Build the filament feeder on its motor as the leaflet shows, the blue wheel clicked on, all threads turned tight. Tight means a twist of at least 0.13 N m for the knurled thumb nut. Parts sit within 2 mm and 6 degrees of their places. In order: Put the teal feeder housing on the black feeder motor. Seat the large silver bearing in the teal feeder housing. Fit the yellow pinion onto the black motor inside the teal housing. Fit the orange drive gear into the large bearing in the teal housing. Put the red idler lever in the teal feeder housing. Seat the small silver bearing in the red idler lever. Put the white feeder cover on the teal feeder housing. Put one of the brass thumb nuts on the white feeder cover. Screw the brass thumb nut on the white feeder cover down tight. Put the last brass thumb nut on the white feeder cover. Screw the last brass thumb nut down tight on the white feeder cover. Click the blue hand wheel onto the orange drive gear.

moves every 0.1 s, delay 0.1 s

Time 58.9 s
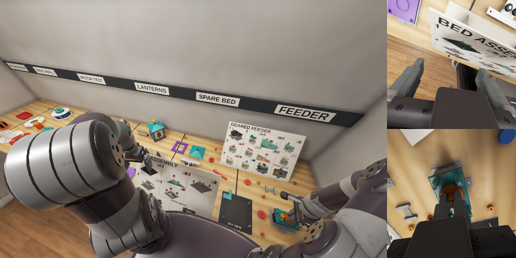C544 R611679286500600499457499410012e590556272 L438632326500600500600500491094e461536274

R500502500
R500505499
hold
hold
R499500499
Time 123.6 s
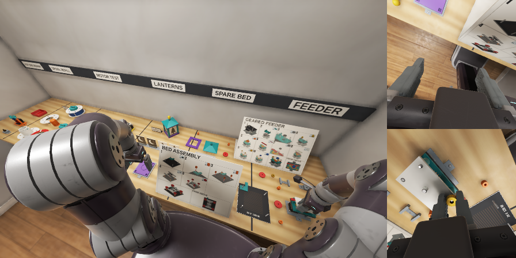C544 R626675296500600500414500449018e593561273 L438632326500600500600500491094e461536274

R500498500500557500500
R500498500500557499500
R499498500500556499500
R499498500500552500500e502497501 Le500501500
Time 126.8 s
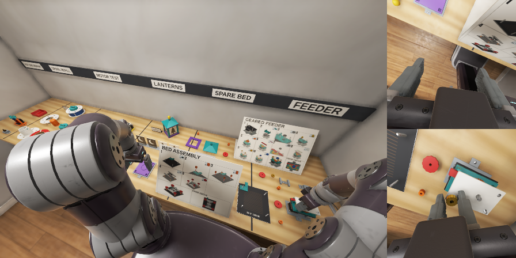C544 R626675296499600500588500547024e593560274 L438632326500600500600500491094e461536273

R500499499500446500500
R500499500500451500500
R499499500500470500500
R499499500501489500500
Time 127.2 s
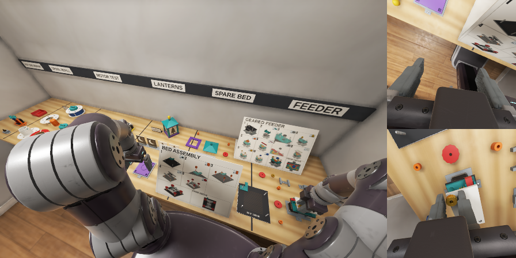C544 R626675296499600500532501595024e593560274 L438632326500600500600500491094e461536273

hold
hold
R500499499500512499476
R500499499500525500500
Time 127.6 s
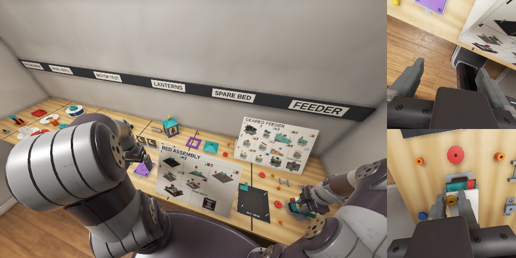C544 R626675297500600500531500595024e593560273 L438632326500600500600500491094e461536273

R500499500500539500500
R500499500500551500500
R500499500500556500500
R500499500500556500500
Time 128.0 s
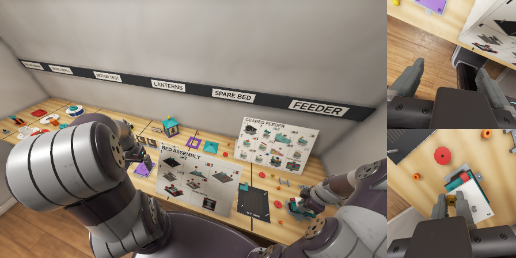C544 R626675296500600500582500557019e593560273 L438632326500600500600500491094e461536273

R500499500500556500500
R500499500500557500500
R499499500500557500500
R499499500500557500500
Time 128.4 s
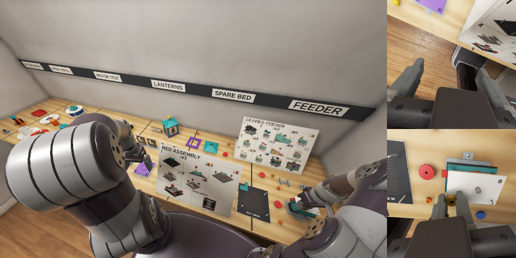C544 R626675296500600500596500473019e593560273 L438632326500600500600500491094e461536274

R499499500500557500500
R499499500500557500500
R499499500500557500500
R499499500500558500500
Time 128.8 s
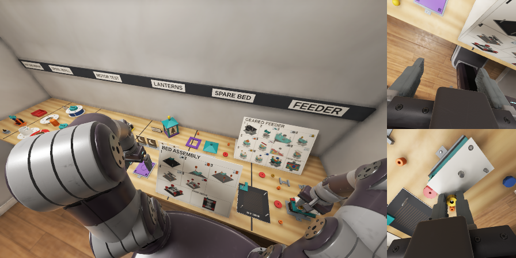C544 R626675296500600500542500409019e593560274 L438632326500600501600500491094e461536274

R499499500500558500500
R499499500500557500500
R499499500501558500500
R499499500501558500500
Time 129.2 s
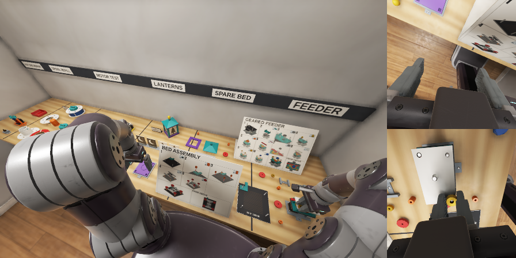C544 R626675296500600500456499410019e593560273 L438632326500600501600500491094e461536274

R500499500500557500500
R500499500500554500500
R500499500500534499500
hold
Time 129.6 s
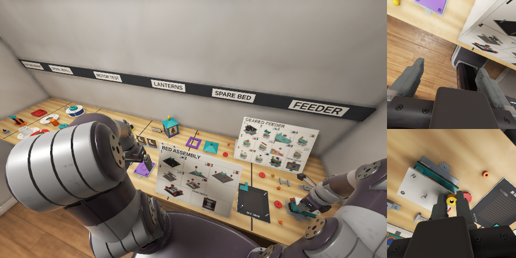C544 R626675296499600500405499469019e593560273 L438632326500600500600500491094e461536273

R500499500500502500500
hold
R500499500500501500510
R500499500500500500506
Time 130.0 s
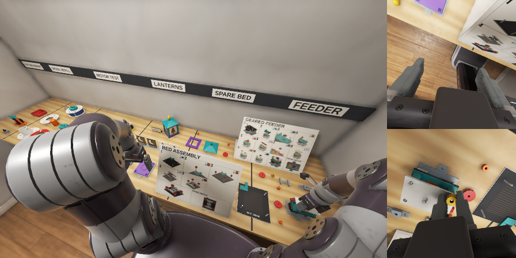C544 R626675296500600500404500473024e593560274 L438632326500600500600500491094e461536274

hold
R499500499
R499499499
R499493499
R499486499
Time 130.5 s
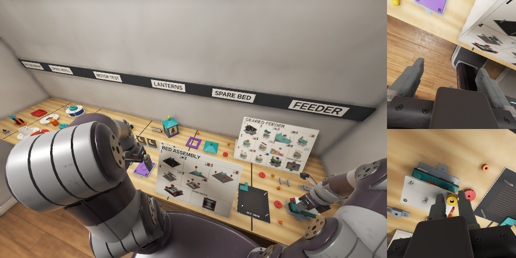C544 R626674296500600500404500473025e593559273 L438632326500600500600500491094e461536273

R499483501500498500500
R499483504500493500500
R500486511500482500500
R500492518500472500500
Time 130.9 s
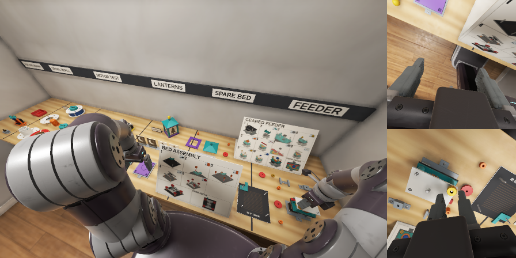C544 R626667299500600500409500460025e590556272 L438632326500600501600500491094e461536274

R500496524500464500500
R500498527500458500500
R500500527500456500500
R500502527500456500500
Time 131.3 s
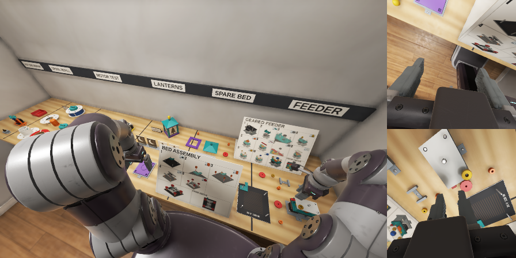C544 R626666310500600500449500414025e590559278 L438632326500600500600500491094e461536273

R499504526500456500500
R499505526501456500500
R499507525501456500500
R498510523500455500500
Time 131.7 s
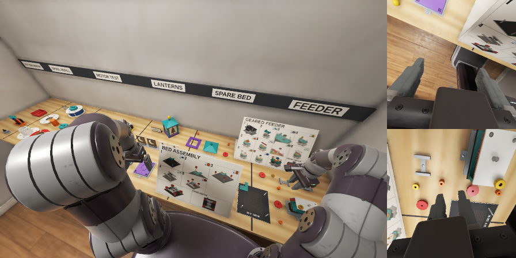C544 R626669322500600500514500401025e591564285 L438632326500600501600500491094e461536273

R498512523500455500500
R499513523500456500500
R498514522501456500500
R498515521501456500500
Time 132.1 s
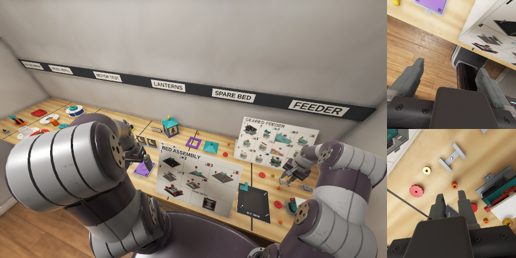C544 R626676333500600500574500433025e592572293 L438632326500600500600500491094e461536273

R499516521500457500500
R499516521500457500500
R498515520501459500500
R498513517501464500500
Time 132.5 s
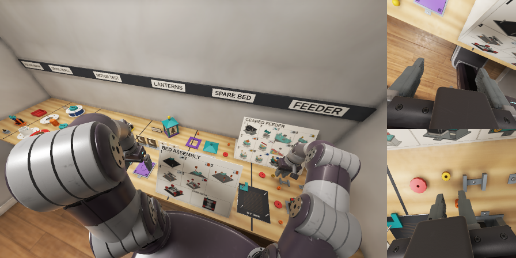C544 R625683342500600499600500493025e593581299 L438632326500600500600500491094e461536273

R499509512501474499500
R499505507501484499500
R500501502500493500500
R500499500500498500500
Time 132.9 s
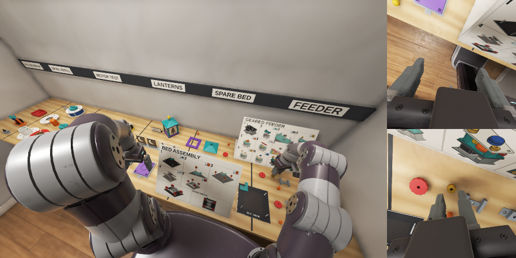C544 R625686346500600500598500520025e593585302 L438632326500600500600500491094e461536273

hold
hold
R500505499500501500508
R500511499
R499517500
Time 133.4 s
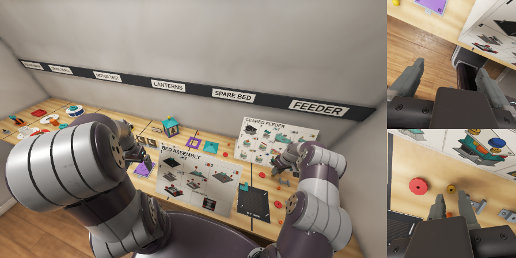C544 R625688346500600500598500520033e594587303 L438632326500600500600500491094e461536273

R499521500
R499518499
R500511499
R500504499
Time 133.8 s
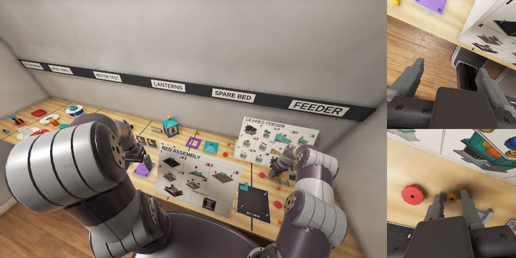C544 R625696346500600499598500520033e594593304 L438632326500600500600500491094e461536273

hold
hold
hold
R500499500501500499467
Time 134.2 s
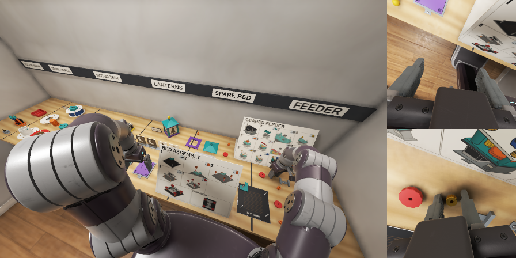C544 R625697346500600500598500520033e594593304 L438632326500600500600500491094e461536273

hold
R499499499500499500500
hold
hold
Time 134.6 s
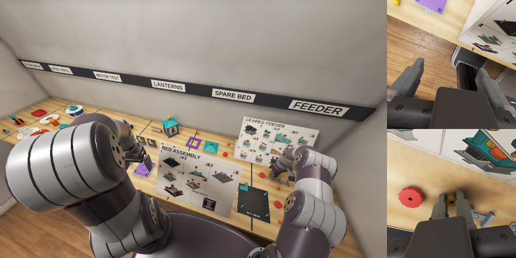C544 R625697346500600500598500521018e594593304 L438632326500600500600500491094e461536273

hold
R500492499
R500485499
R501480496500498500500
R502477492500493500500
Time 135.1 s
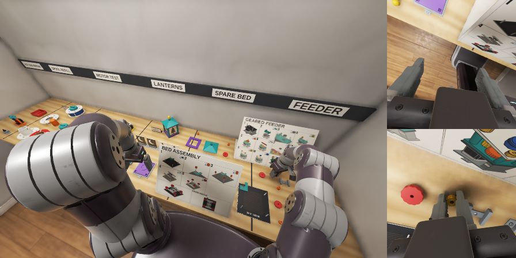C544 R625693346501600500598499521018e594588303 L438632326500600500600500491094e461536273

R506473483500484500500
R510473475499476500500
R512473470499471500500
R513473468499469500500
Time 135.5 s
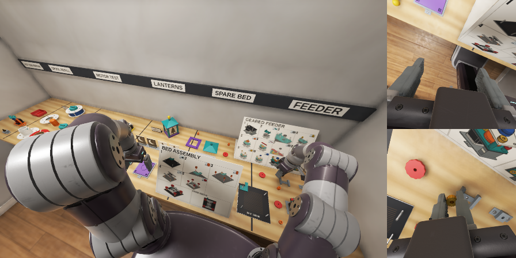C544 R629682338501600501588499548018e594577295 L438632326500600500600500491094e461536273

R513473466499468500500
R513475465499467500500
R513478464499467500500
R513481462499468500500
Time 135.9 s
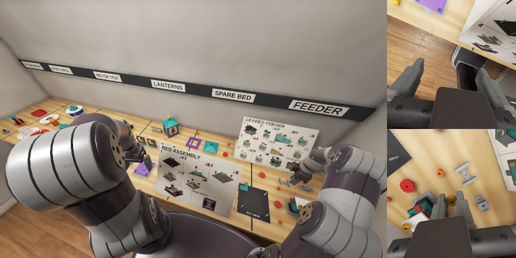C544 R634670323501600501554499584018e595567284 L438632326500600500600500491094e461536273

R512486460499468500500
R511491457499468500500
R510496456499469500500
R510500457499471500500
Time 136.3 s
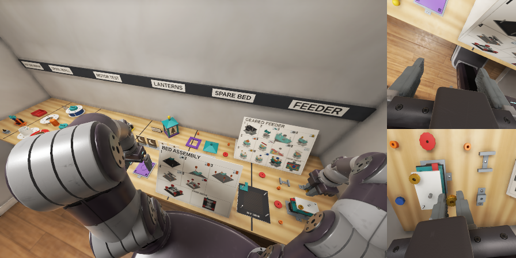C544 R640665305500600501508499600018e596561274 L438632326500600500600500491094e461536273

R508503464499476500500
R506506472499482500500
R503509484499489500500
R500509494
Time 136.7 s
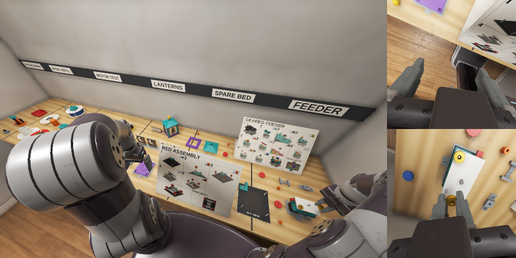C544 R643667291500600500475500597018e599561269 L438632326500600500600500491094e461536274

R500506498500499499500
hold
R499499500500500500500
R499499500
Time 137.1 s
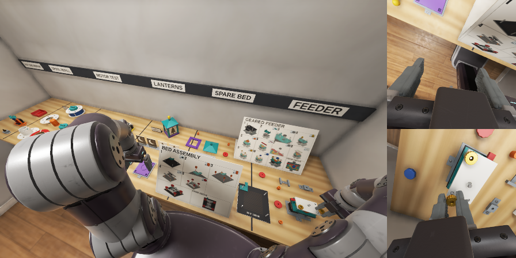C544 R643670290500600500473500596018e600562269 L438632326500600500600500491094e461536273

hold
hold
R500502500
R500505500
R500506500
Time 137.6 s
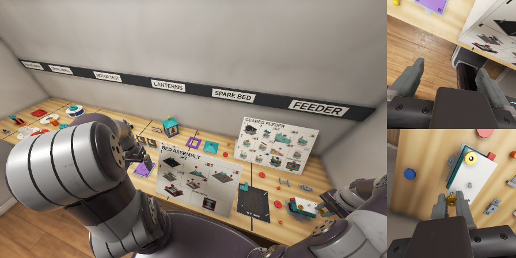C544 R643671291500600500473500596018e600563269 L438632326500600500600500491094e461536274

R500506500
R499505500
R499503499
R499502499
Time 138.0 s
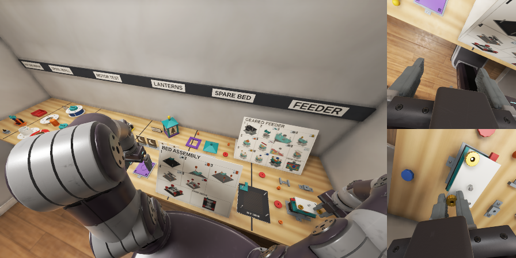C544 R643674291500600500473500596018e601564270 L438632326500600501600500491094e461536274

hold
hold
hold
R499500500500505500500
R499502500500513500500
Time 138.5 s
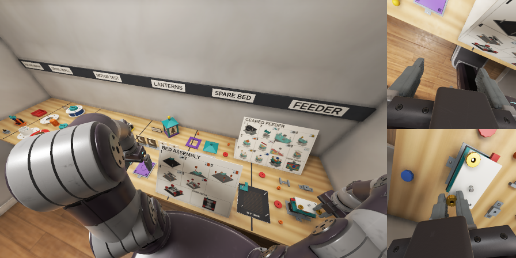C544 R643674291500600500474500597018e601564270 L438632326500600500600500491094e461536274

R500501500500531500500
R500501500500548500500
R500501500501556500500
R500501500501558500500
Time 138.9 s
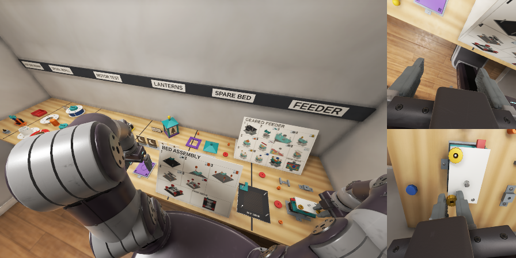C544 R643675291500600500529500596018e602565270 L438632326500600501600500491094e462536274

R500501500500558500500
R500501500500558500500
R500501500500558500500
R499500500500558500500
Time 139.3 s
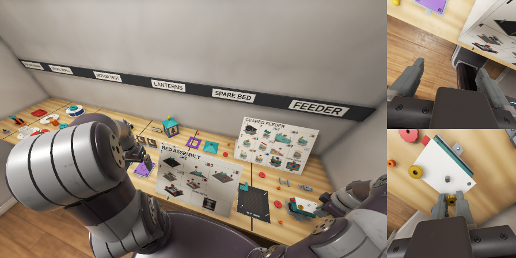C544 R643675291500600500593500538018e602565270 L438632326500600501600500491094e462536274

R499500499500558500500
R499500499500558500500
R499500499500558500500
R499500500501557500500
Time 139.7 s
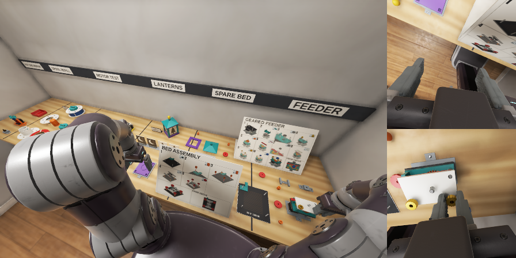C544 R643675291500600500587500451018e602565270 L438632326500600500600500491094e461536273

R499500500500557500500
R499500500500558500500
R499500500501557500500
R499500500501557500500
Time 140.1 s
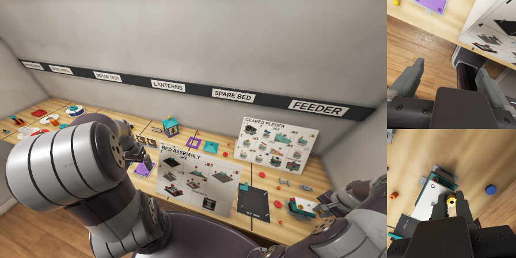C544 R643675291500600500518500402018e602565270 L438632326500600501600500491094e461536274

R499500500500557500500
R499500500500557500500
R499500500501558500500
R499500500501558500500
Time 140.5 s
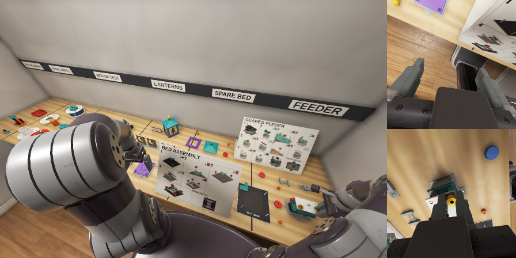C544 R643675291500600500435500424018e602565270 L438632326500600501600500491094e461536274

R499500500500558500500
R499500500500557500500
R499500501500557500500
R499500501500558500500
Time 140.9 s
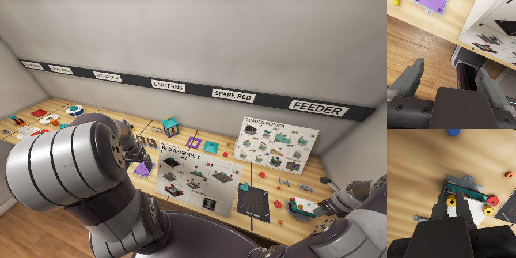C544 R643675290500600500400500502018e602565270 L438632326500600501600500491094e461536274

R499500501500558500500
R499500500500553500500
R500500500500533499500
hold
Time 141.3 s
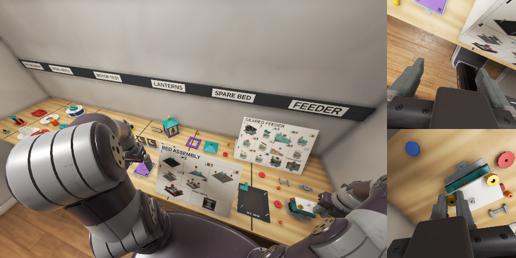C544 R643675291500600500433499574018e602565270 L438632326500600501600500491094e461536274

R500500500500501500500
R500500500500500500500
R500500500500498500510
R500500500500489500506
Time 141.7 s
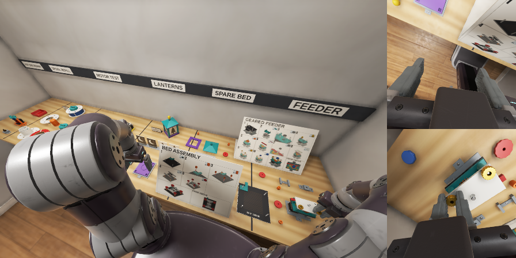C544 R643675291500600500436500577019e602565270 L438632326500600501600500491094e461536274

R500499500500477500500
R499499500500462500500
R499499500500450500500
R499499500500444500500
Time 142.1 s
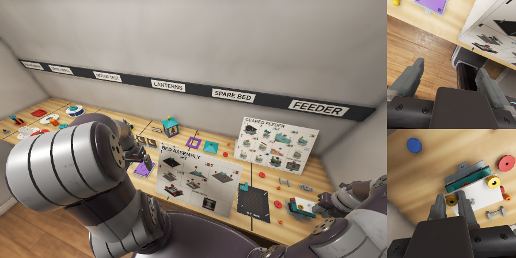C544 R643675291499600500409500541024e602565270 L438632326500600500600500491094e461536273

R500499500501444500500
R500499499501444500500
R499499499500444500500
R499499500500443500500
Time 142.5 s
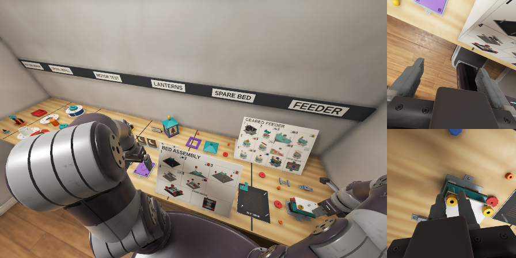C544 R643675291500600500410500457024e602565270 L438632326500600500600500491094e461536273

R499499500500443500500
R499499499500444500500
R499499499500444500500
R500499500500443500500
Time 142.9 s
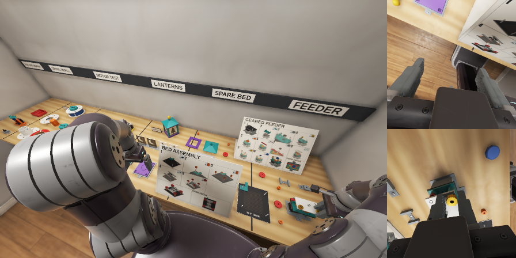C544 R643675291500600500475500403024e602565270 L438632326500600500600500491094e461536273

R500499500500444500500
R499499499500444500500
R499499499500443500500
R499499500500444500500
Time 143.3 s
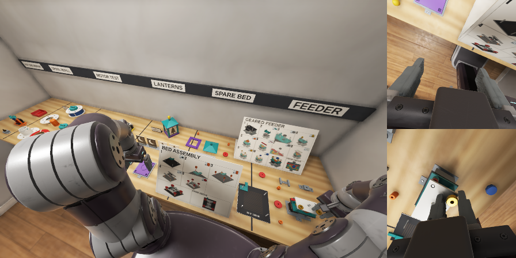C544 R643675291500600500558500419024e602565269 L438632326500600500600500491094e461536273

R499499500500444500500
R500499499500444500500
R500499499500444500500
R499499500500443499500
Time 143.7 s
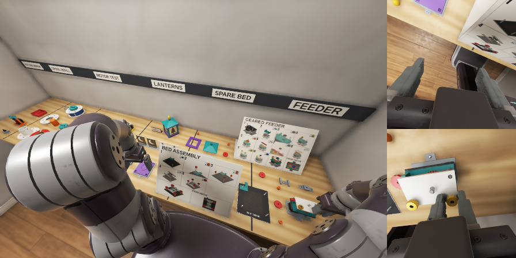C544 R643675291499600500600501492024e602565270 L438632326500600500600500491094e461536273

R499499500500443499500
R499498499500444500500
R500499499500444500500
R500499500500444500500
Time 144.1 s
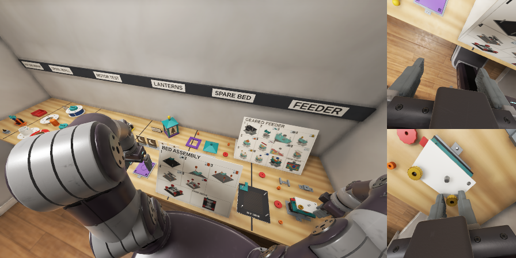C544 R643674291500600500570500571024e602565269 L438632326500600500600500491094e461536273

R499499500500444500500
R499499500500444500500
R499499499500448500500
R499499499500468500500
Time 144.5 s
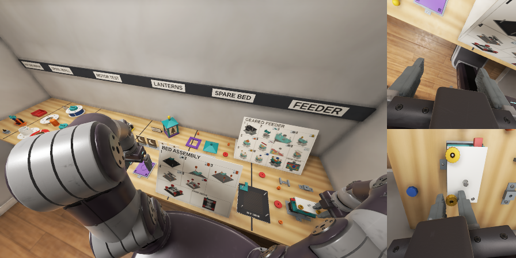C544 R643675291500600500492500600024e602565270 L438632326500600500600500491094e461536273

R499499500500489500500
hold
hold
R500499499500511500476
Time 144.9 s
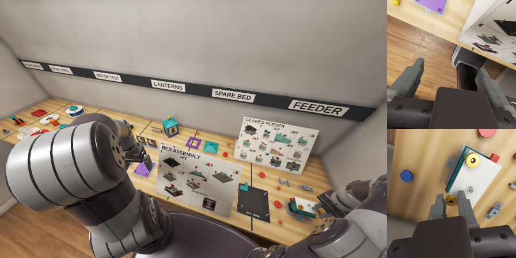C544 R643675291500600500473500596024e601565270 L438632326500600500600500491094e461536273

R500499499500524500500
R499499500501539499500
R499499500500551499500
R499499500500555500500
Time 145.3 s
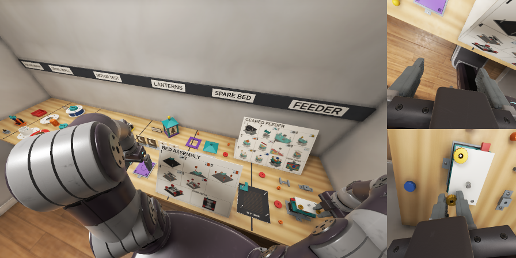C544 R643675291500600500519500598018e601565270 L438632326500600501600500491094e461536274

R499499500501556500500
R499499500500556500500
R499499500500557500500
R499499500501557500500
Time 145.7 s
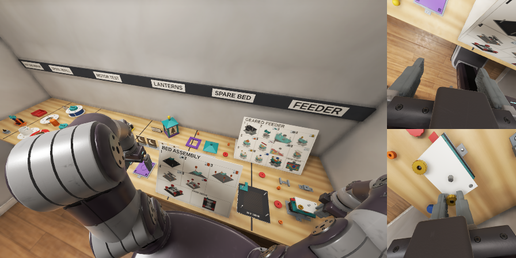C544 R643675291500600500587500550018e601565270 L438632326500600500600500491094e461536274

R499499500501556500500
R499499500500556500500
R499499500500557500500
R499499500500556500500
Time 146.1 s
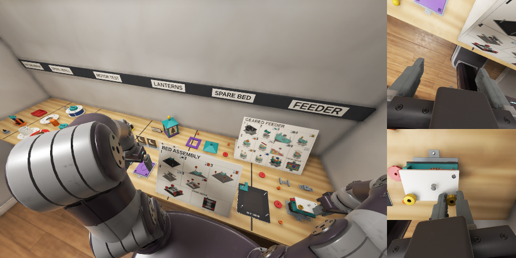C544 R643675291500600500594500466018e601565270 L438632326500600501600500491094e461536274

R499499500500556500500
R499500500501557500500
R499500500500557500500
R499500500500556500500
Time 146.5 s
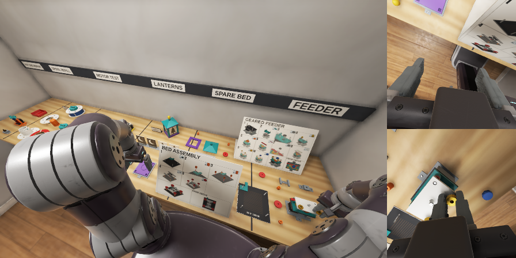C544 R643675291500600500534500406018e602565270 L438632326500600501600500491094e461536274

R499500500500556500500
R499500500500557500500
R499500500500557500500
R499500500500556500500
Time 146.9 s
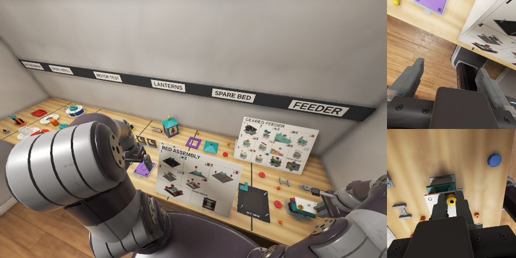C544 R643675291500600500450500414018e602565270 L438632326500600501600500491094e461536274

R499500500500556500500
R499500500500556500500
R499500500500557500500
R499500500500557500500
